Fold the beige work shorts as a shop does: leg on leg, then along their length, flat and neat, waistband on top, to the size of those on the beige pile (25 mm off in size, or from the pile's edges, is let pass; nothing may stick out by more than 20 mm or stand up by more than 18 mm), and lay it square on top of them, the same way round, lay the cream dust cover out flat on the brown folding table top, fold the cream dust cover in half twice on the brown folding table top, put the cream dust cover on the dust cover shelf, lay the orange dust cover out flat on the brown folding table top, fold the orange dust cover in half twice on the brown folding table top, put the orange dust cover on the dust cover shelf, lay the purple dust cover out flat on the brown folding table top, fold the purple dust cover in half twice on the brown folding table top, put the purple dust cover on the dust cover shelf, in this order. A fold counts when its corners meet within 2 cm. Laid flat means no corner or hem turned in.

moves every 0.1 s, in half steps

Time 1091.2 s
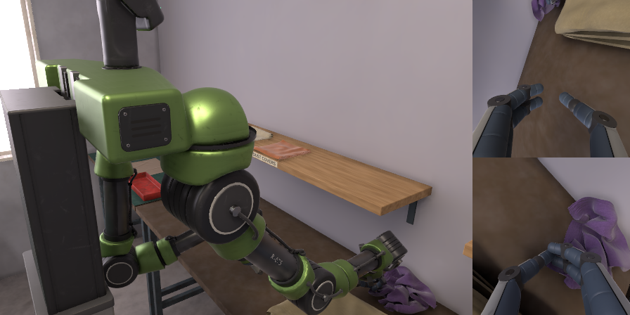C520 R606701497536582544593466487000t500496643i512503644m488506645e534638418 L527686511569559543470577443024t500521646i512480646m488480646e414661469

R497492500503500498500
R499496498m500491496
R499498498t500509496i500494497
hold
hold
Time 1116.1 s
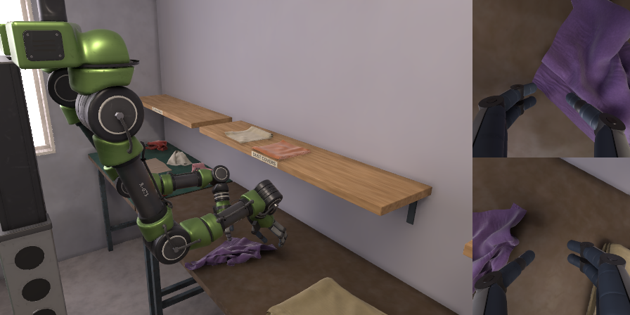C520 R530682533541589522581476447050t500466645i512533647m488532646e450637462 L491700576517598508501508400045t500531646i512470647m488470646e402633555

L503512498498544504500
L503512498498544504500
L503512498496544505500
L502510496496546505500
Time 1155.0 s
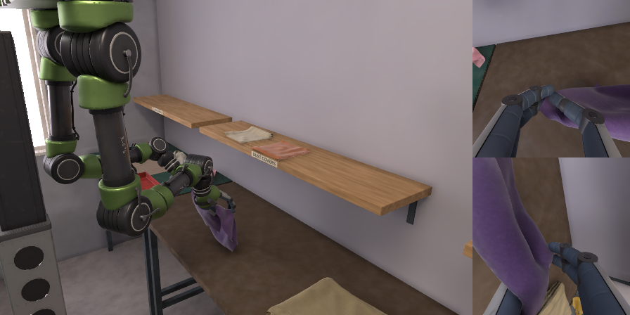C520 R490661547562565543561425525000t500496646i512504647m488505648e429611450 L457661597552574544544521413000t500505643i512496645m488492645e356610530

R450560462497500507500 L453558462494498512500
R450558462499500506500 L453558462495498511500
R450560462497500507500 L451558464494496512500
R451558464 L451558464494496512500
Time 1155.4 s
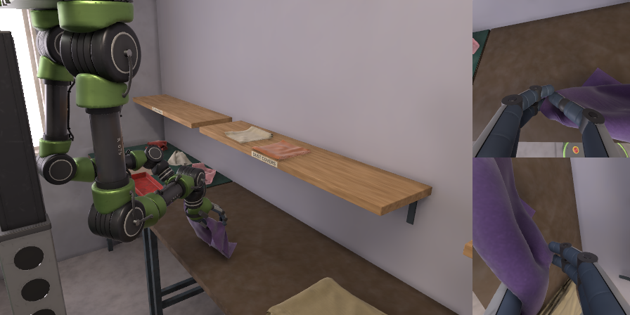C520 R482670542560568542564427525000t500496646i512504647m488505648e426611444 L450670591546578542544521413000t500505643i512496645m488492645e352609526

R454558464497500507500 L454556464494496512500
R454558464497498507500 L455558466492496513500
R454556464497498507500 L455558466492496513500
R454558464497500507500 L455558466492498513500
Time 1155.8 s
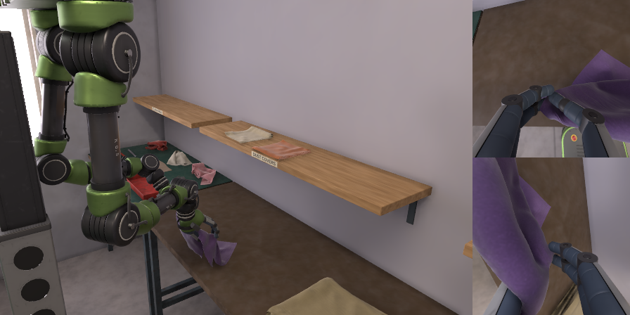C520 R475680536558570542566430527000t500496646i512504647m488505648e424611439 L443679586540583540545521413000t500505643i512496645m488492645e349609524

R454558464497500507500 L454558464493498515500
R454558464499500506500 L454556464493498515500
R457556464499500506500 L455556466493496515500
R458552466 L459552468492496513500
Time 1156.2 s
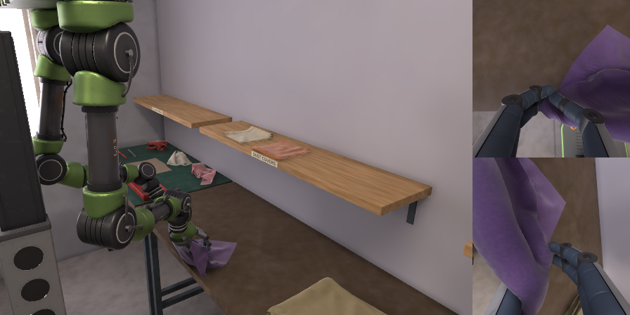C520 R468689531556572541568432527000t500496646i512504647m488505648e423611435 L436689581533587537544521413000t500505643i512496645m488492645e347608522

R463546470 L463546470494496512500
R464542474 L468542473494498512500
R468538476 L471538477495498511500
R477528482 L478526484496498508500
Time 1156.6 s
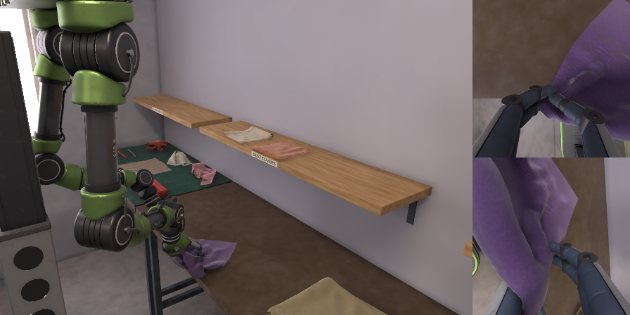C520 R463696527555573541569433527000t500496646i512504647m488505648e423610432 L430696576526590535544521413000t500505643i512496645m488492645e346608522

hold
hold
hold
hold
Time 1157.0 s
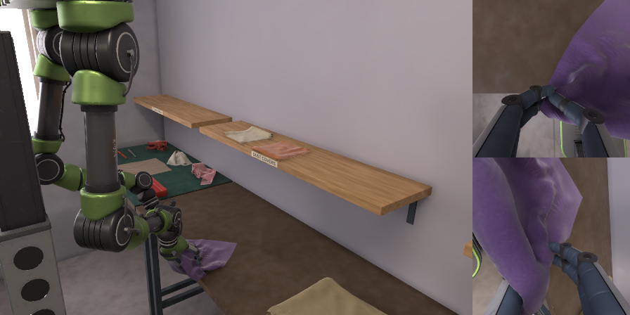C520 R461698525555573541569433527000t500496646i512504647m488505648e424610431 L428698575524591534544521413000t500505643i512496645m488492645e346608522

hold
hold
L500500500
hold
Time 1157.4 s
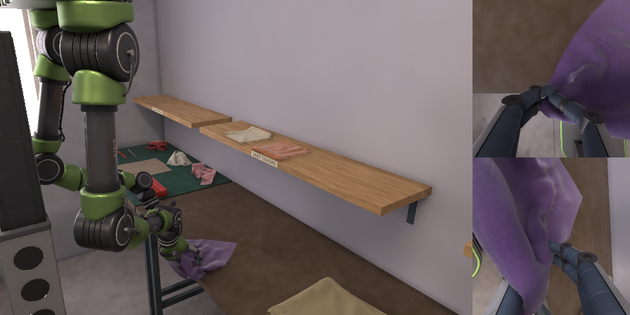C520 R461698525555573541569433527000t500496646i512504647m488505648e424610431 L429698575524591534544521413000t500505643i512496645m488492645e346608522

hold
hold
hold
hold
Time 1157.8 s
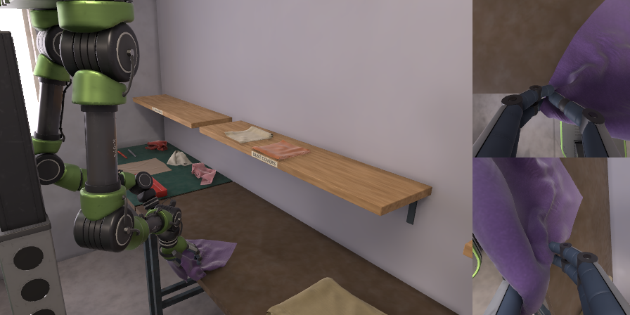C520 R461698525555573541569433527000t500496646i512504647m488505648e424610431 L429698575524591534544521413000t500505643i512496645m488492645e346608522

hold
hold
hold
hold
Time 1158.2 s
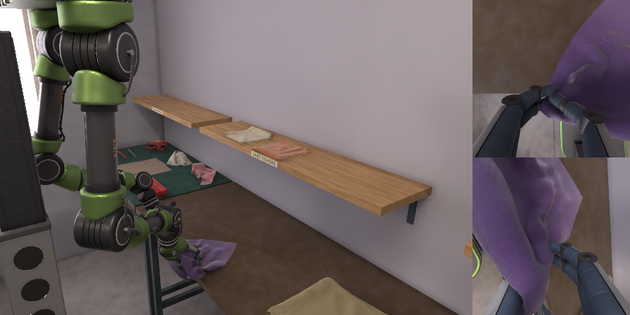C520 R461698525555573541569433527000t500496646i512504647m488505648e423610431 L429698575524591534544521413000t500505643i512496645m488492645e346608522

hold
hold
R500500497t500514492i500489494m500488494
R501500494t500497497i500504498m500503497
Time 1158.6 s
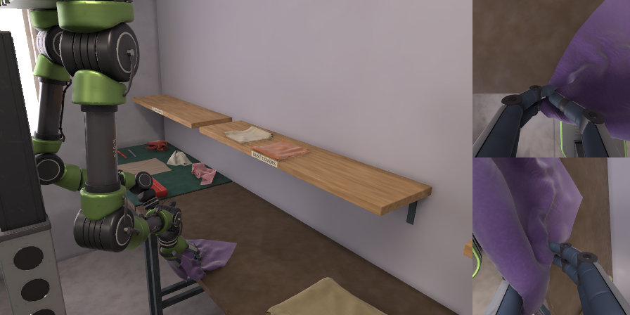C520 R461698525555573541569433527000t500496646i512504647m488506648e423610431 L429698575524591534544521413000t500505643i512496645m488492645e346608522

R501498492t500481500i500516500m500519499
R501498492t500475500i500521500m500524499
R503498490t500476500i500522500m500522500
R503500488t500487500m500512500
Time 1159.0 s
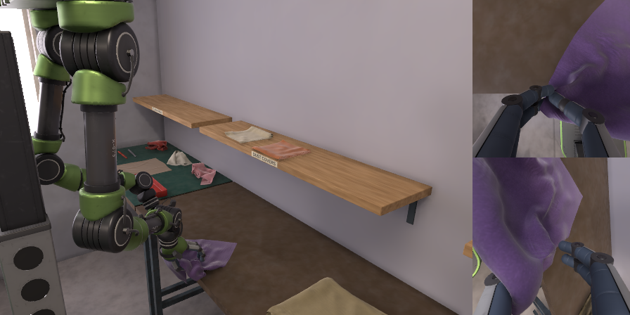C520 R462698524555573541569433527034t500474645i512523647m488526646e423610430 L429698575524591534544521413000t500505643i512496645m488492645e346608522

R506498478i500508500
R510498466503502500500m500501500
R512496455
R514496451504504502500
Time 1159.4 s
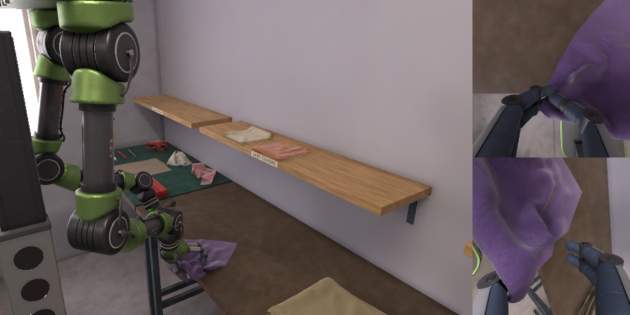C520 R463698520555573541569433526045t500469646i512530647m488530646e421609427 L429698575524591534544521413000t500505643i512496645m488492645e346608522

R512496449504504502500
R512494449506504501500
R512496449506504501500 L500500500
R518492453504504502500
